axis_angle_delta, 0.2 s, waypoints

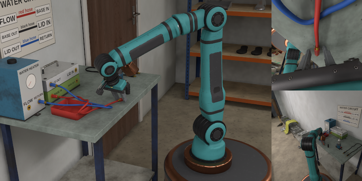R 505 161 17, -22 -42 -88, 89 -46 0, 35. Camera 280 1779 721, 9 -92 -38, -100 -8 -2

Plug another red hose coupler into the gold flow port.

position: 0.0 -0.1 0.0; gripper: 0.0
